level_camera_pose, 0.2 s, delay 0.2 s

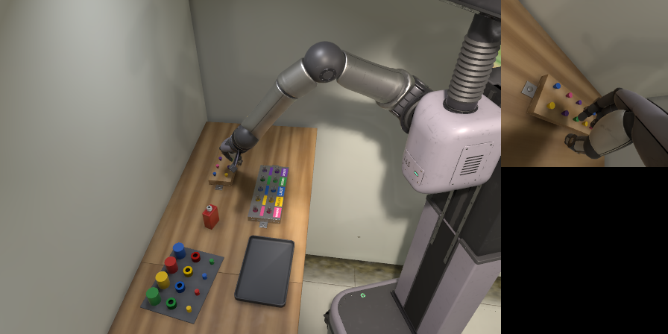R -98 798 944, 18 95 25, -77 -2 64, 14, tips 13 21 104, 13 58 105, 6 36 62, -8 34 55. Base. Camera 889, -4 66 75, 100 6 0
R476700486518595525423498564014t500500500i500500500m500500500r500500500 B500500500

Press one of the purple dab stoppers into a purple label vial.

R465701503500600509409496541014
